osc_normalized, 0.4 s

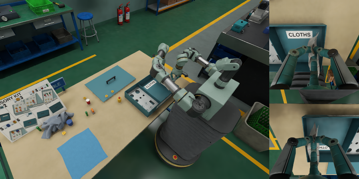R 355 -55 162, 0 0 -100, 49 87 0, 1, tips 0 -10 143, 6 5 143, -8 3 144. L 539 -54 161, -2 0 -100, 50 -87 -1, 1, tips 0 7 145, 8 -8 144, -6 -4 146. Base. Camera -1 855 1062, 43 -47 -77, -69 -72 5

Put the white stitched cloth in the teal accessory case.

[-0.002, 0.143, -0.111, 0.000, 0.000, 0.000, 0.67, 0.000, 0.000, 0.000, 0.000, 0.000, 0.000, 0.000, 0.000, 0.000, -0.006, 0.143, -0.109, 0.000, 0.000, 0.000, 0.53, 0.000, 0.000, 0.000, 0.000, 0.000, 0.000, 0.000, 0.000, 0.000, 0.000, 0.000, 0.000]
